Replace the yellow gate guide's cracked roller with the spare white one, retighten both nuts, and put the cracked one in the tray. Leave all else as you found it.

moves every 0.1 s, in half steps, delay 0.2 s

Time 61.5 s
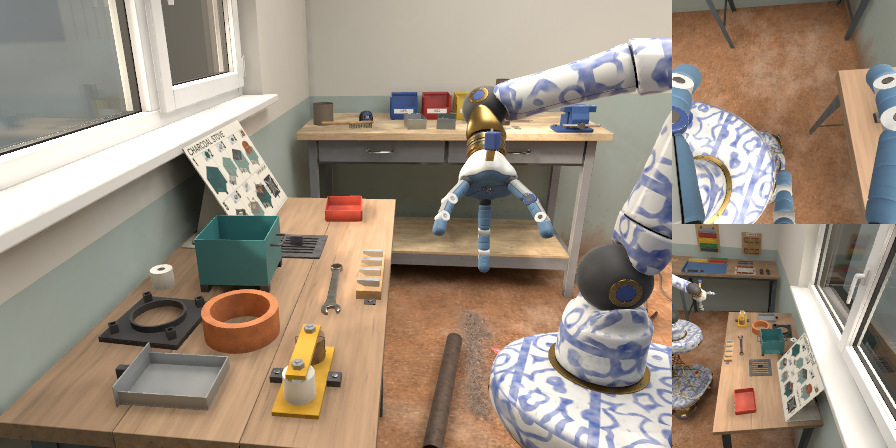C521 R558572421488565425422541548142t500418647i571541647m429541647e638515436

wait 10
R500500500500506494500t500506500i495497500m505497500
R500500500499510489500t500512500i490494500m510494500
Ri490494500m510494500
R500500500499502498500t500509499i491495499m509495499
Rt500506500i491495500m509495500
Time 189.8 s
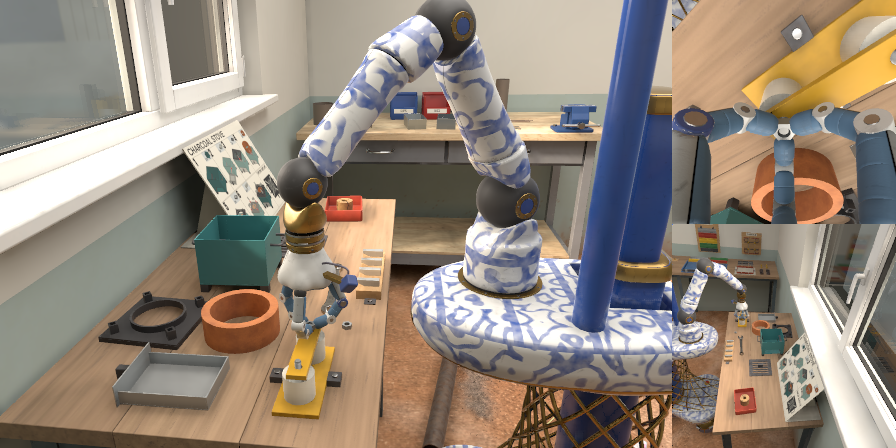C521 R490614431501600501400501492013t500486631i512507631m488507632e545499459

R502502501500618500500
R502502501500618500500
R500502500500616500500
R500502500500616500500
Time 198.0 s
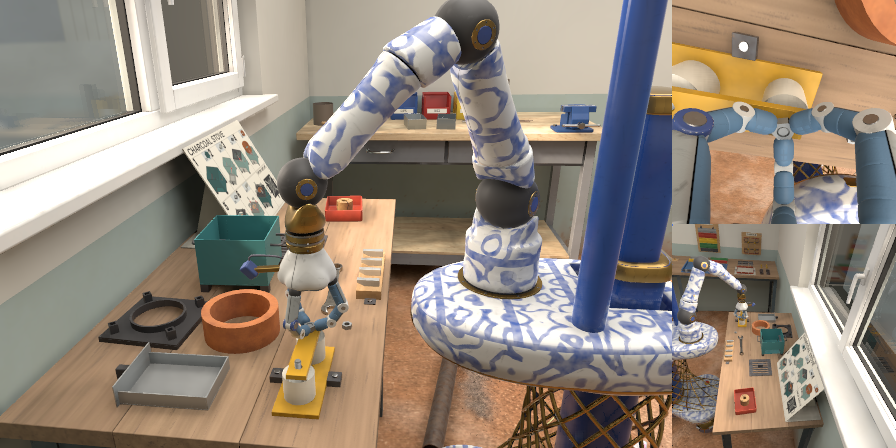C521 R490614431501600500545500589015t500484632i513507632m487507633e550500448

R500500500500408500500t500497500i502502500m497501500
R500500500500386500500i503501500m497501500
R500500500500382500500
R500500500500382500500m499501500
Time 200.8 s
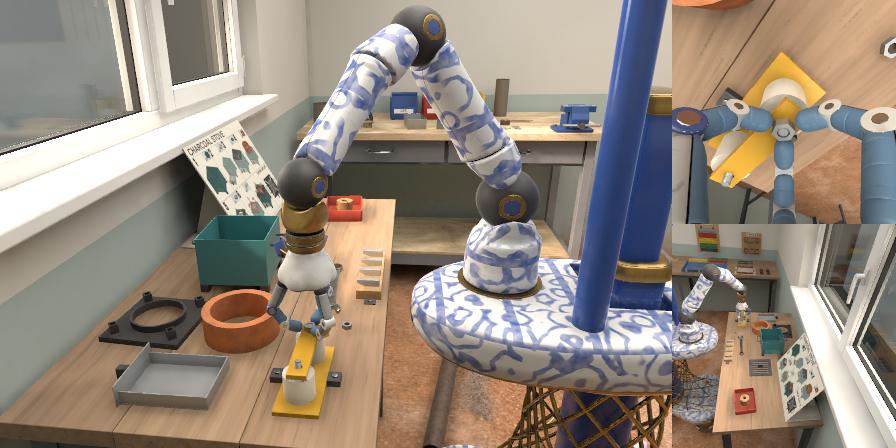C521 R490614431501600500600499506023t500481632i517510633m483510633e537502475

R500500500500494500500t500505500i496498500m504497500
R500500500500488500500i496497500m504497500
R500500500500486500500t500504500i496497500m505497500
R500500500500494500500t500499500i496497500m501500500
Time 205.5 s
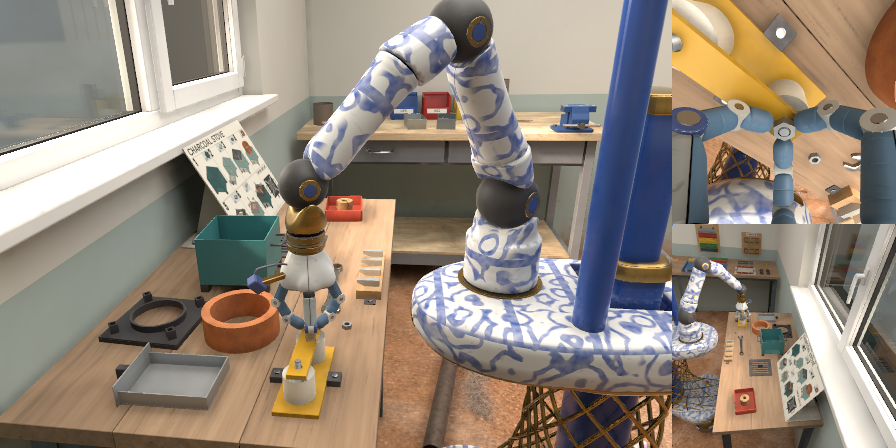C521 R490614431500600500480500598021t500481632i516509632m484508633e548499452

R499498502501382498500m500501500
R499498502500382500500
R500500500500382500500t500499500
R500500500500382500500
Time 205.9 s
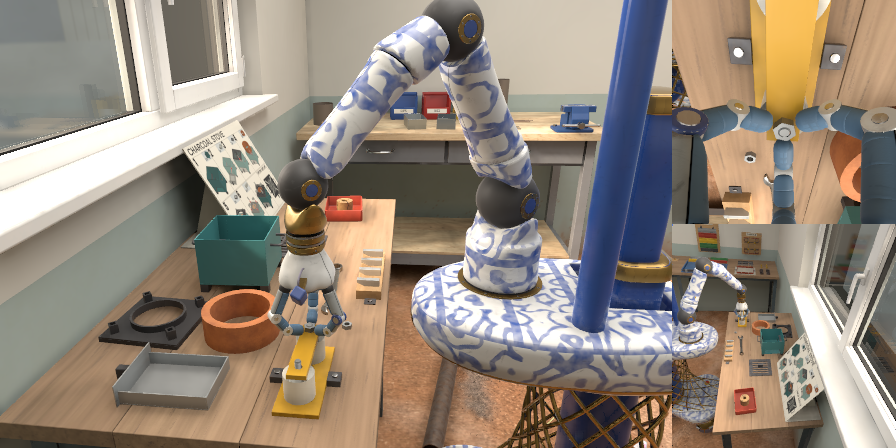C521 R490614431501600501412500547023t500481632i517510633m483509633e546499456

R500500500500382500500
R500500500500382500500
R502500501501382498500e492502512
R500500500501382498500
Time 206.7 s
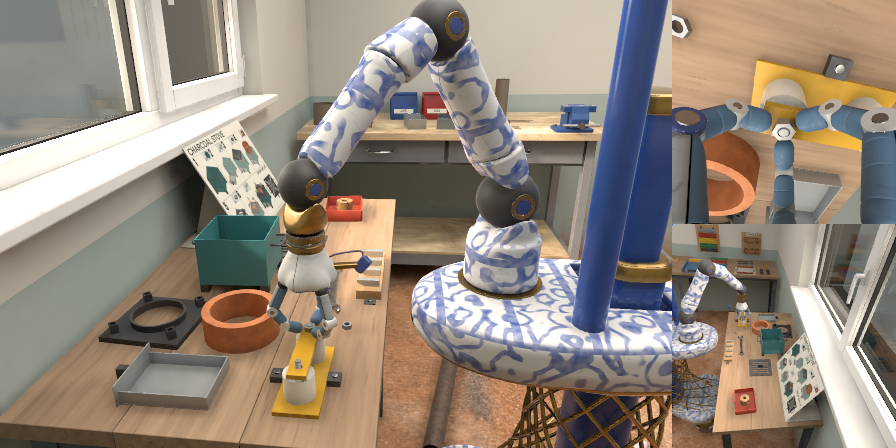C521 R490614431500600500469500405024t500480632i517510633m483510633e543499464

R500498500500382500500
R500500500500380500500
R500500500500382500500
R502500501500382500500
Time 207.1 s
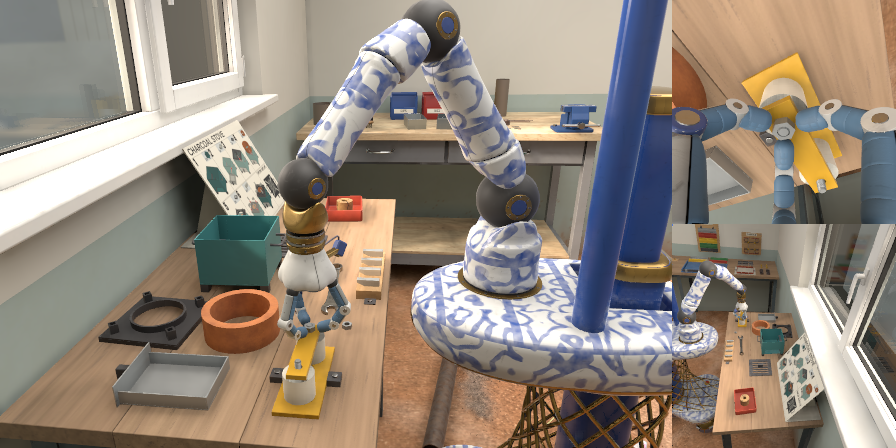C521 R490614431500600500553500415024t500480632i517510633m483510633e540500469

R502500501500382500500
R500500500500408500500
R499500502500454500500
hold
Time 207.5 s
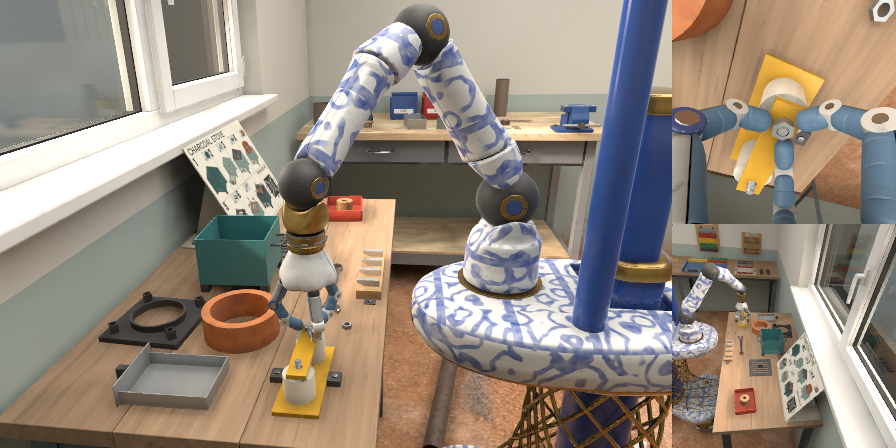C521 R491614431500600500599500486024t500480632i517510633m483510633e537501474

hold
hold
R500500500500496500500t500505500i496497500m504497500
R500500500500490500500
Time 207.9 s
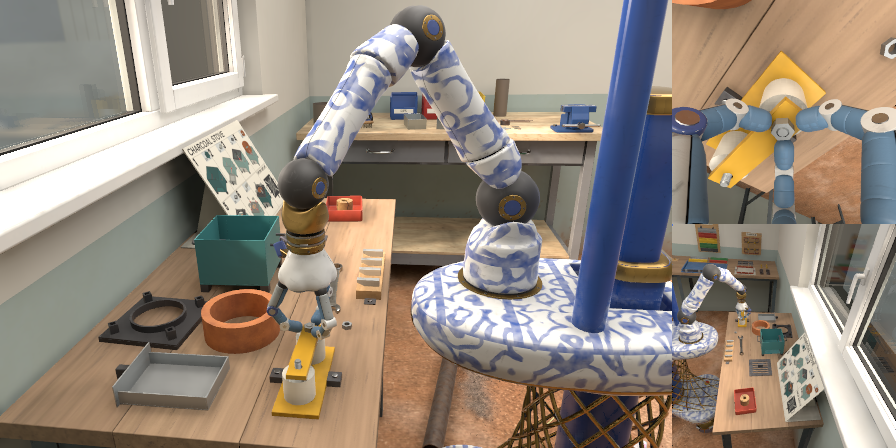C521 R490614431501600500600499506024t500480632i517510633m483510633e536502475

R500498500500488500500t500505500i495497500m504497500
R501498498500498500500t500504500i495498500m505498500
R501500498500542500500t500499500i495498500m501500500
R500500500500590500500t500500499i498499498m502499498
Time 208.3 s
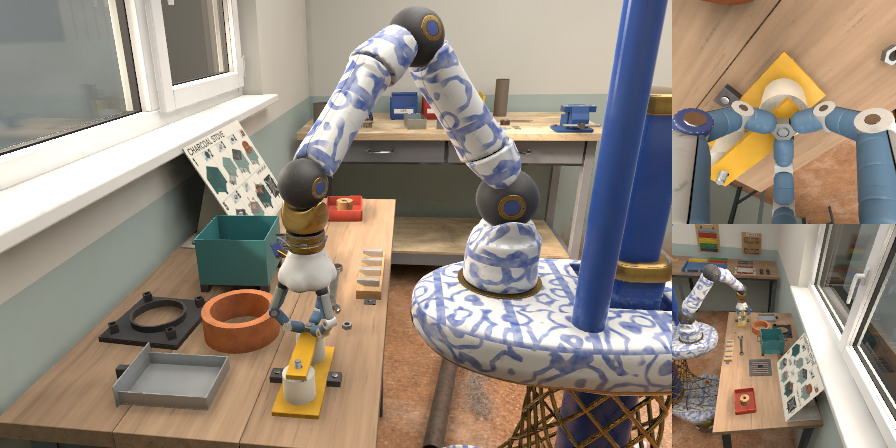C521 R490614431501600500599499513015t500484633i513507633m486508633e536502476

R500500500500616500500t500502498i495498496m504497497
R500500500500620500500t500505497i493497494m507495495
R498500499500620500500t500506497i493497495m507495495
R500498500500620500500t500505497
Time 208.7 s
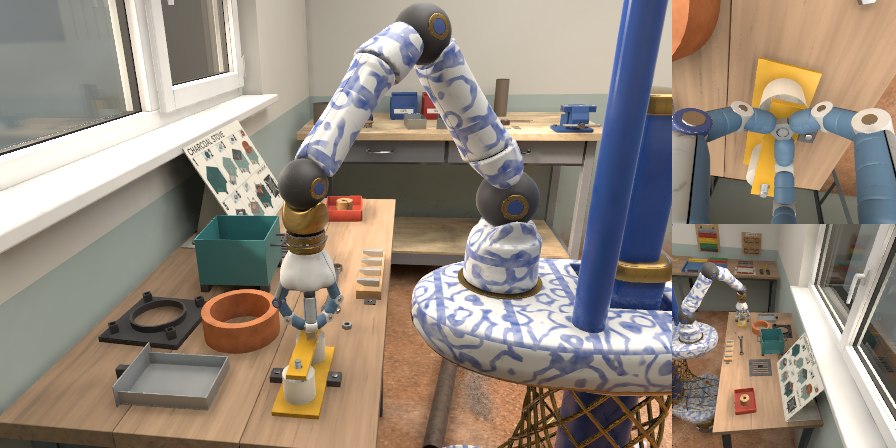C521 R490614431501600500586500449014t500484632i512506633m487508633e538501472

R500498500500622500500
R500498500500620500500
R500498500500620500500
R500498500500620500500m506495495
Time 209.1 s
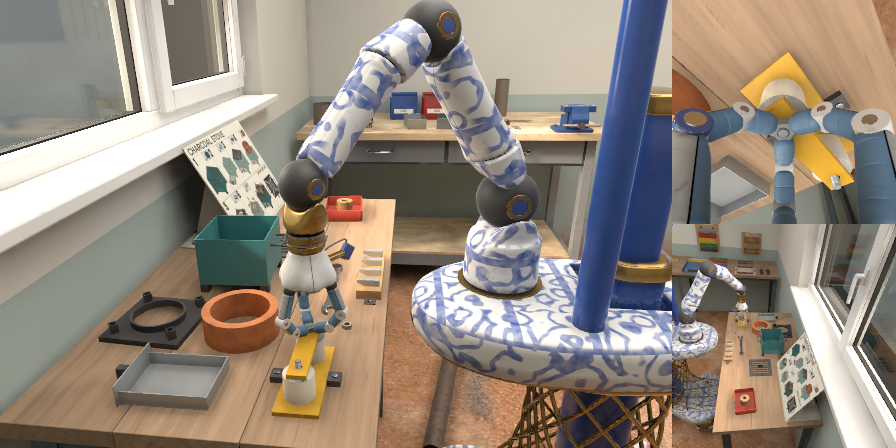C521 R490614430500600500504500400013t500485632i512506632m488507632e541500466

R500498500500620500500
R499498502500620500500
R500498500500620500500
R502498501500620500500
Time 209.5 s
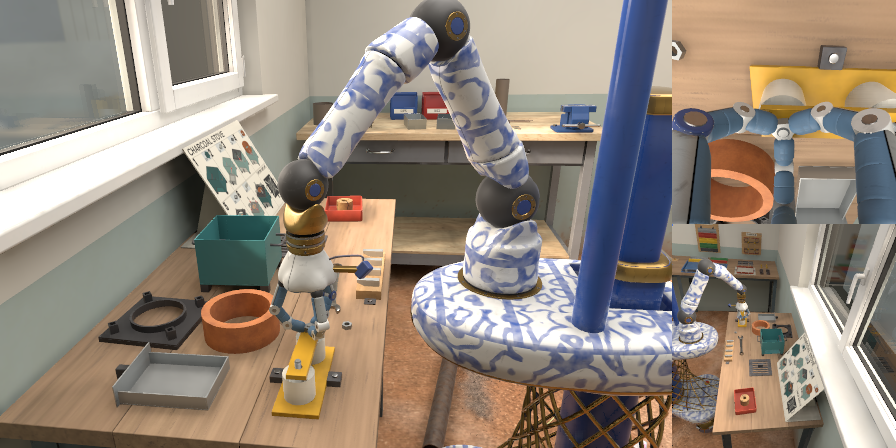C521 R490614430500600500425500434013t500485632i512506632m488507632e544499462

R502498501500620500500
R501498502500622500500
R502498501500622500500
R502498501500620500500
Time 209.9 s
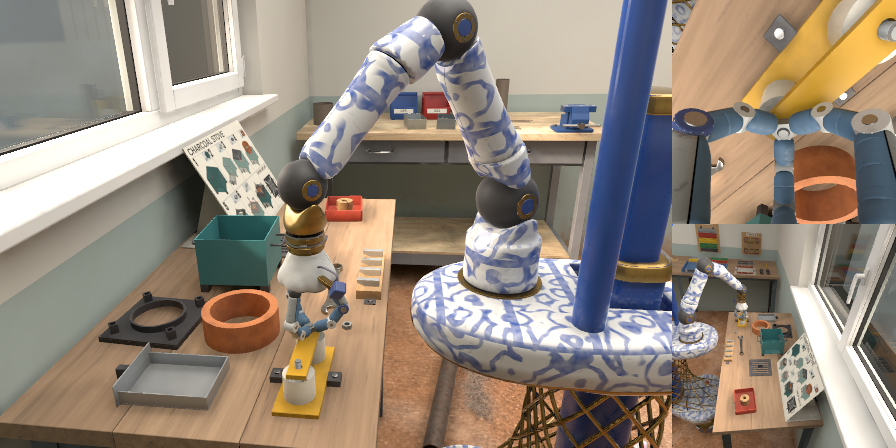C521 R490615430501600500400501505013t500485632i512507632m488507632e545499459

R502498501500620500500
R502498501500620500500
R502498501500620500500
R502498501500620500500
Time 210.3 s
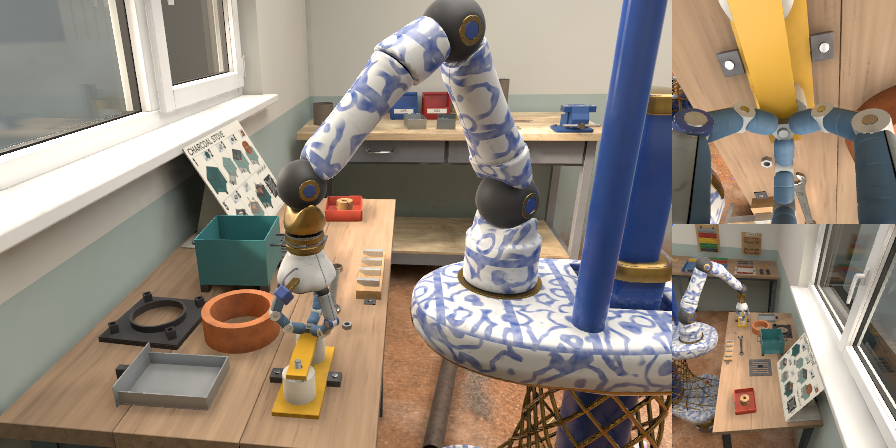C521 R490615431501600500441500581013t500485632i512506632m488507632e547499455

R502498501502620501500
R502498499502612501500
R501498498500572500500e510502480
R500498500499526502500
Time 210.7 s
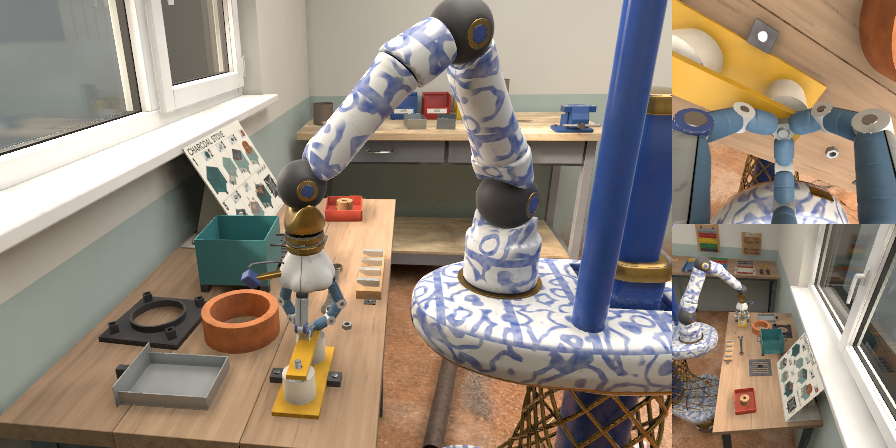C521 R490615431501600500525499597013t500485632i512506632m488507632e549500450

hold
R501498498500500500500t500504498i493497495m506494495
hold
Rt500503499i494497497m504495497
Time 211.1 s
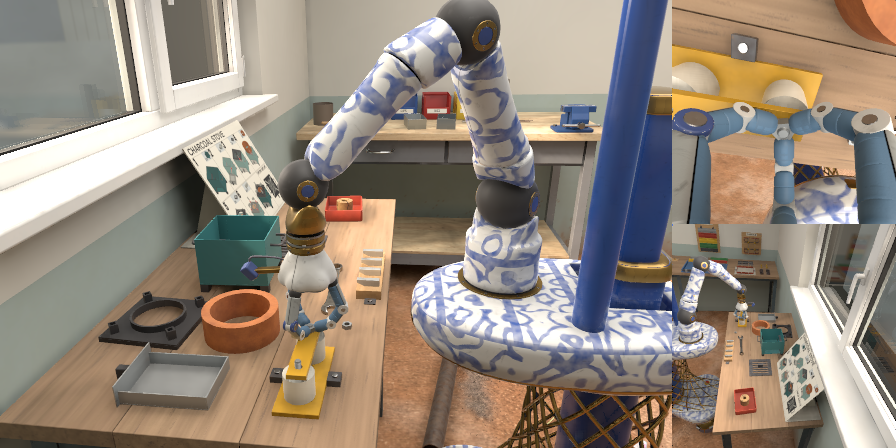C521 R490615431500600500545500589013t500485632i512507632m488507632e550500448

Rt500501499i498499499m502499499
Rt500499500i501500500m500501500
R502498501500498500500t500498500m499501500
R502498501500490500500t500498500i502501500m498501500
R500500500500450500500t500497499i502501499m498501499
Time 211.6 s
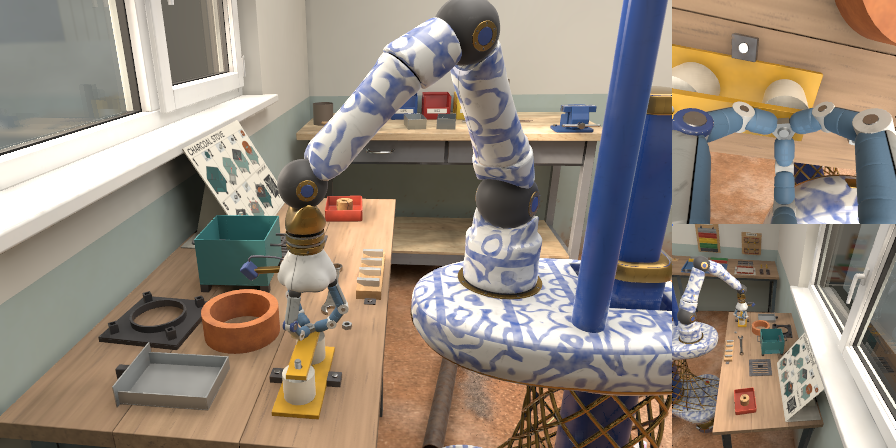C521 R490614431501600500545500589015t500484632i513507633m487508633e550500448

R500500500500408500500i502502499m497501499
R500500500500386500500t500498500i502501499m498501500
R500498500500382500500
R500500500500382500500
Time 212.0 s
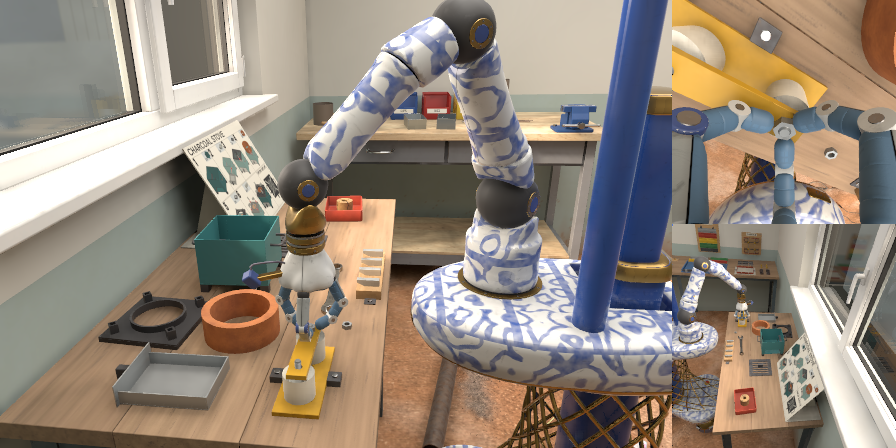C521 R490614431501600500501500600020t500481632i516509632m485509632e549500450

R500500500500382500500m499500500
R499500502500382500500i501501500
R499498502500382500500
R500498500500382500500
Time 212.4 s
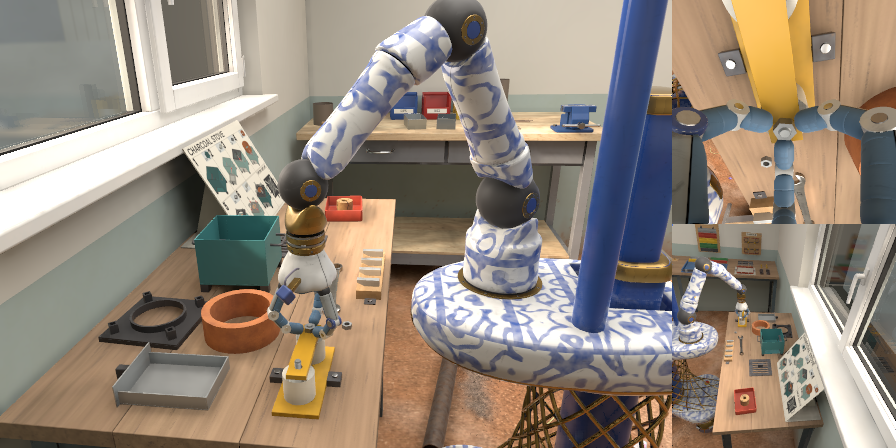C521 R490614430501600500424500565022t500481632i517509632m484509632e547499454

R500500500500382500500
R500500500500382500500
R500500500500382500500
R500500500500382500500
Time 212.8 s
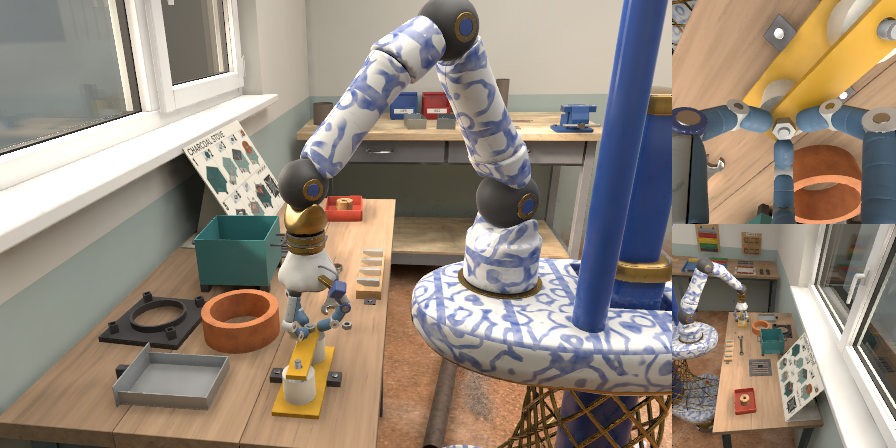C521 R490614431500600500401500484023t500481632i517510632m483509632e545499458

R500500500500382500500
R500500500500382500500
R502500501500382500500
R500500500502382501500
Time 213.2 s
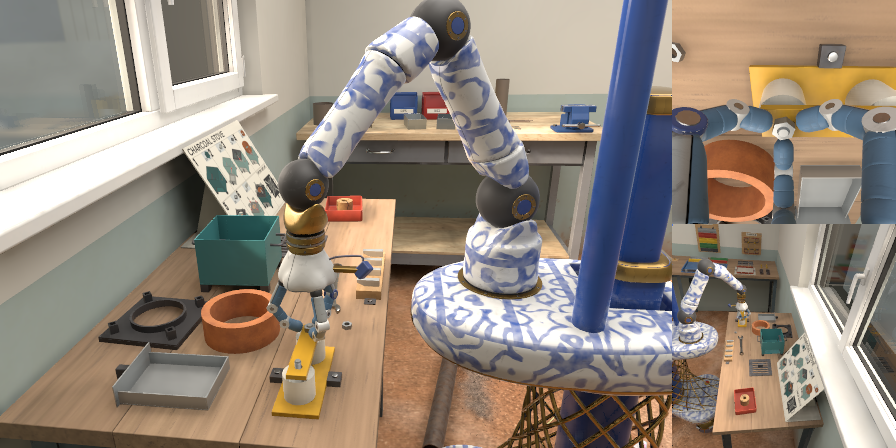C521 R490614431500600500449500414023t500481632i517510632m483509632e543499463

R500500500502382501500
R500500500500382500500
R499498502500382500500
R500498500500382500500
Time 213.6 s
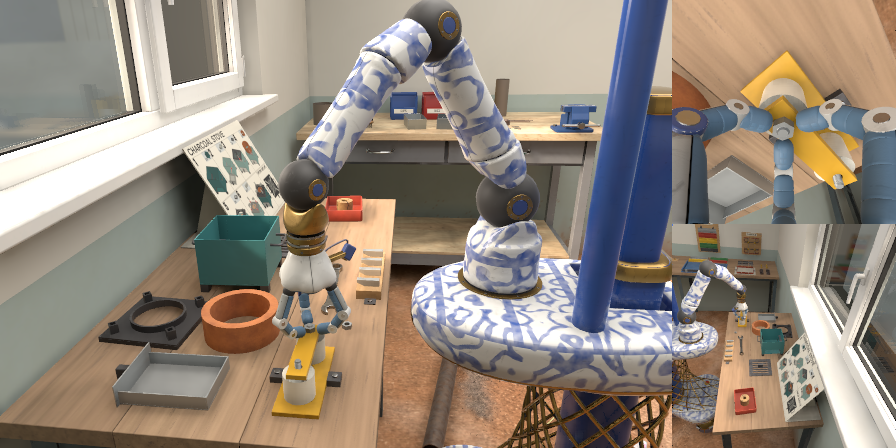C521 R490615430500600500533500406023t500481632i517510632m483509632e541500467

R500500500501382498500
R500500500500382500500
R500500500500390500500
R502500501500430500500e495502509
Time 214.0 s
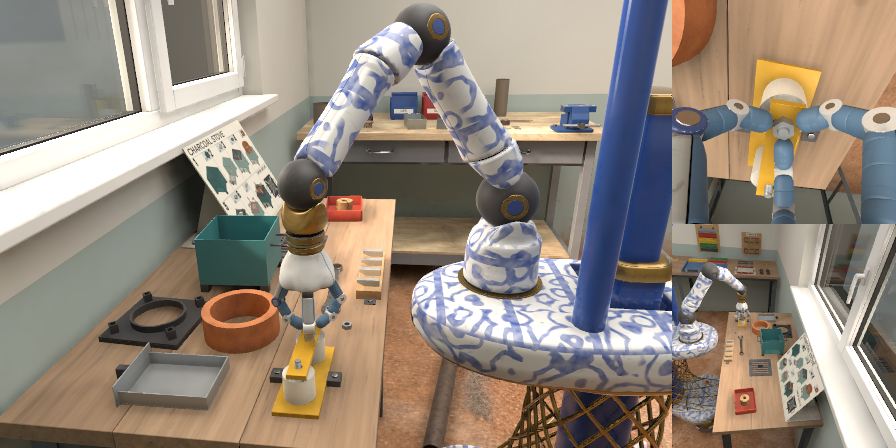C521 R490614430500600500597500475023t500481632i517510632m483509632e537501474

hold
hold
R500500500500500500500
hold
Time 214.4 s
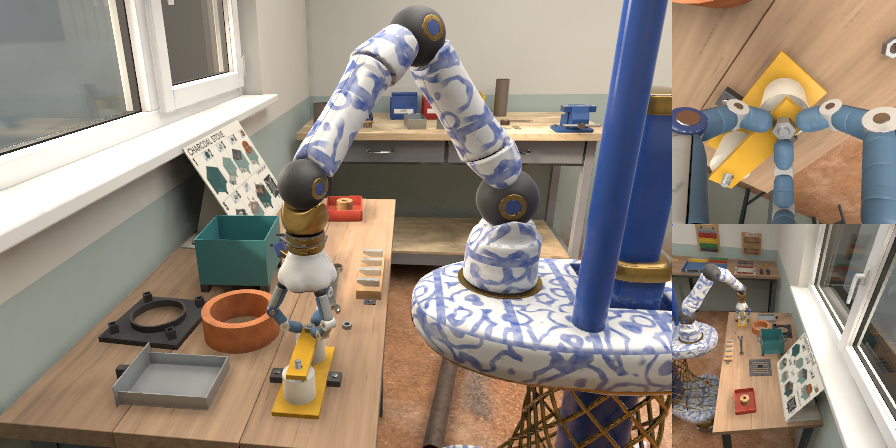C521 R490614430501600500600499506023t500481632i517510632m483509632e536502475

Rt500503500i498499500m502499500
R500498500500496500500t500505500i496498500m504498500
R499498502500492500500
R499500502500490500500t500504500i496498500m504498500
R502500501500498500500t500499500i496498500m504498500
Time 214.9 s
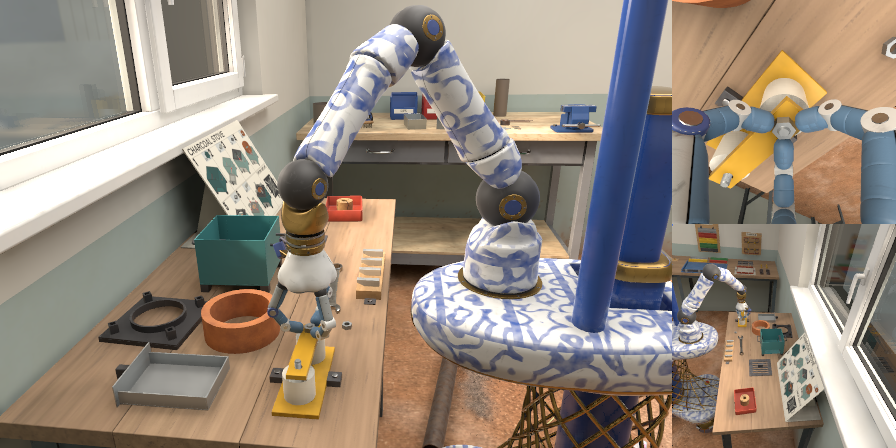C521 R490614430501600500600499508020t500483632i516509632m484509632e536502475

R502500501500542500500i496498500m500501500
R500500500500588500500t500501499i498499499m502499498
R500500500500612500500t500505498i496498497m504497497
R500500500500616500500t500507497i494497495m507495495
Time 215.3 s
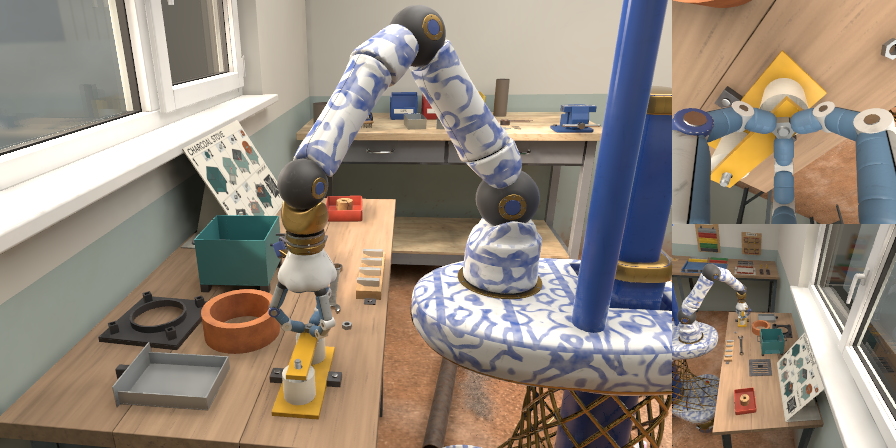C521 R490614431501600500600499490015t500483633i513507633m487508633e537501473

R500500500500616500500t500505497
R500500500500616500500
R500498500500616500500
R500498500500616500500
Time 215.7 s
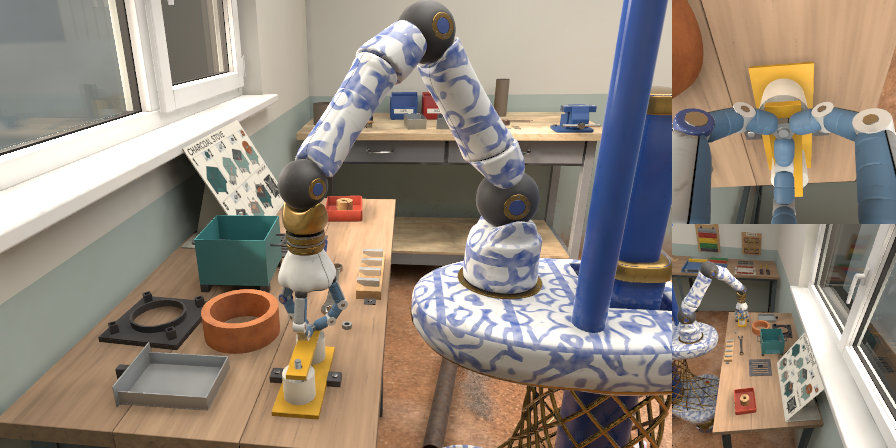C521 R490615431501600500558500419013t500485632i512507632m487508632e540500468

R500498500500616500500
R500498500500616500500
R500498500500616500500
R499498502500616500500
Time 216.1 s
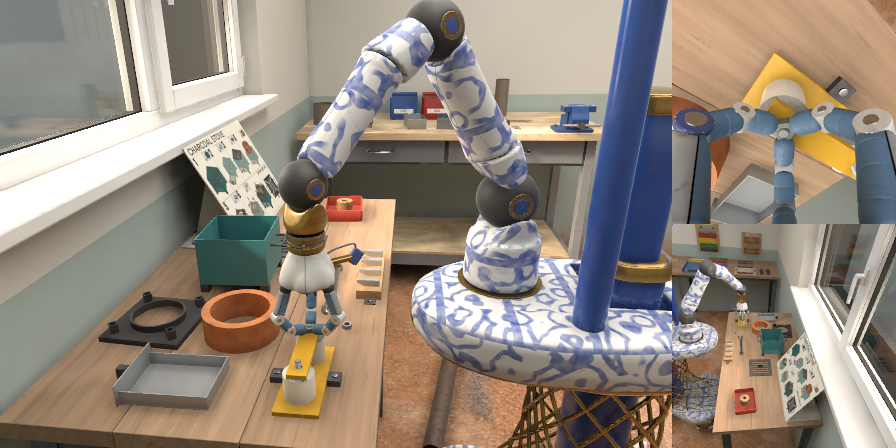C521 R490615431500600500487500401013t500485632i512507632m487508632e542499465

R500498500500616500500
R500498500500616500500
R500498500500616500500m506494496
R501498502500616500500
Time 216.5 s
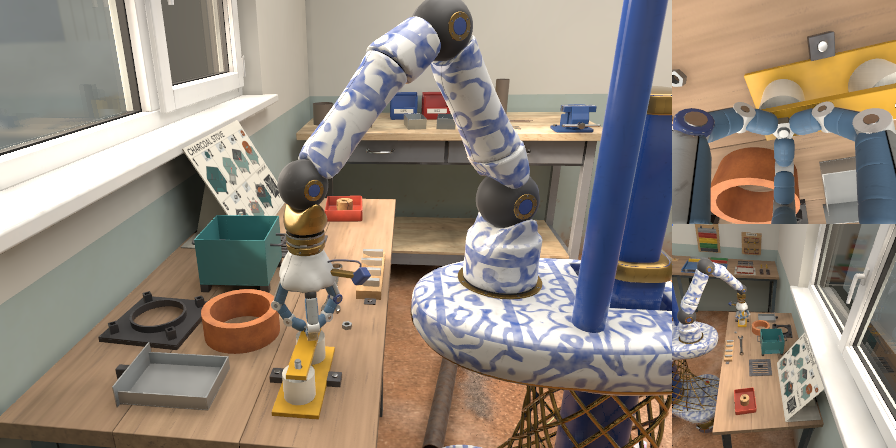C521 R490615430500600500411501454013t500485632i512507632m487508632e544499460

R501498502500616500500
R502498501500616500500
R502498501500616500500
R502498501500608500500
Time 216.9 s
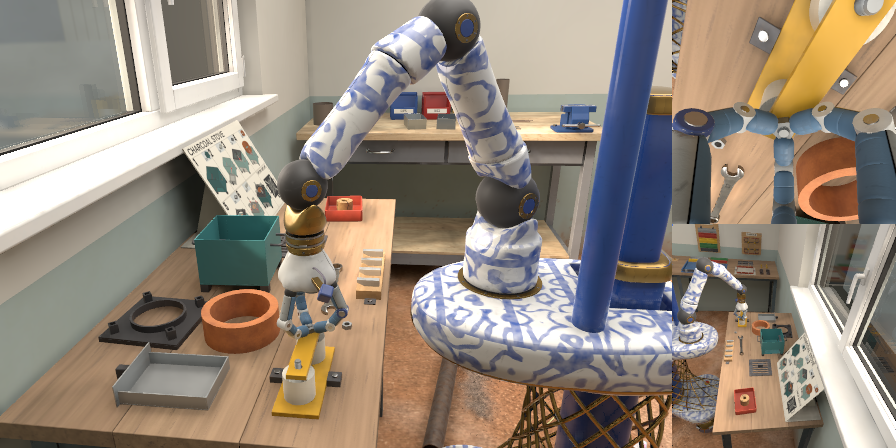C521 R490615431501600500404501527013t500485632i513507632m488507632e546499457

R502498501500568500500
R500498500499526502500
hold
hold
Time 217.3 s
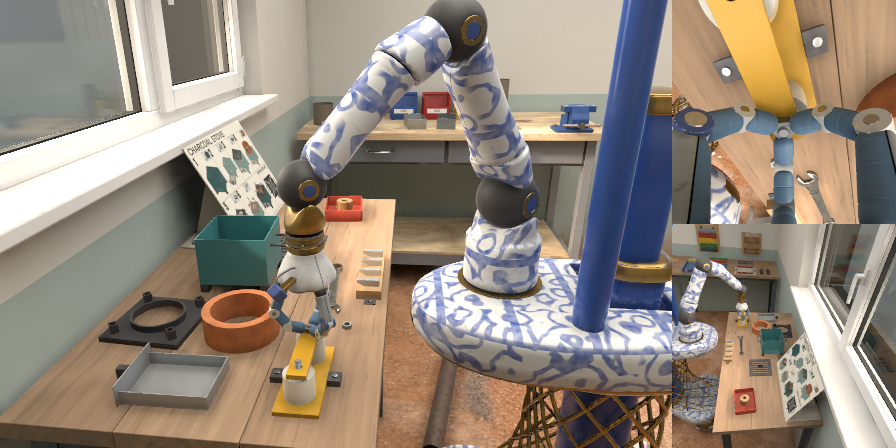C521 R490615431501600500445501583013t500485632i513507632m488507633e547499454

Rt500503498i495498497m504496496
Rt500501499i498499499m502499499
Rt500499500i501500500m499500500
R502498501500494500500t500499500i501501500m499501500
R502498501500460500500t500498500i502501500m498501500
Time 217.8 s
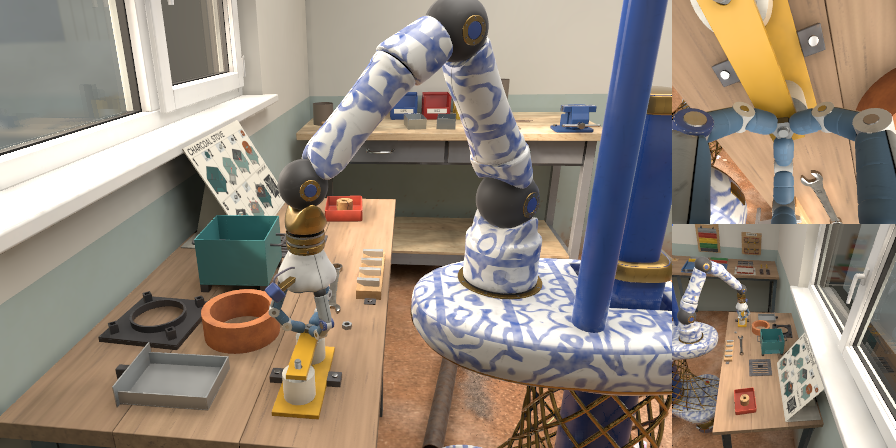C521 R490615431500600500446500584014t500485632i513507632m487507633e548499454

R500500500500426500500t500497500i502501500m498501500
R500500500500410500500i503501500m497501500
R500500500500406500500
R500498500500406500500t500499500i502501500m498501500
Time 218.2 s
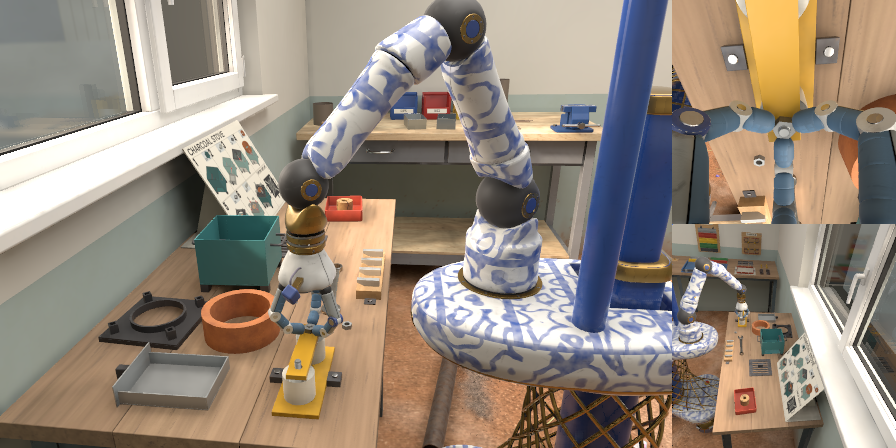C521 R490614431500600500420500560019t500482632i515508632m485508633e547499455

R500500500502412501500
R500500500502444501500i500501500
hold
hold
